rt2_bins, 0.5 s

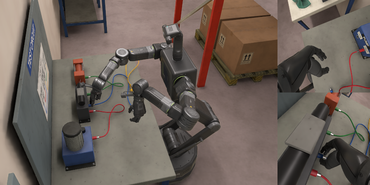R 614 -2 906, 27 28 -92, -6 -95 -31, 17, tips 13 29 123, 23 62 126, 4 61 125, -10 43 56, -22 42 51. L 400 314 1071, 28 -48 -83, 16 -83 53, 31, tips 14 -24 125, 23 -70 126, 7 -70 126, -10 -40 66, -22 -39 60. Base. Camera 619 1408 2264, -17 -72 -67, -97 22 1

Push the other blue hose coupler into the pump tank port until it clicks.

0 93 97 179 138 129 136 171 130 124 129 128 132 128 129 133 128 128 126 135 129 126 134 133 106 103 165 137 224 173 128 128 128 128 128 128 128 128 128 128 128 128 128 128 128 128 128 128
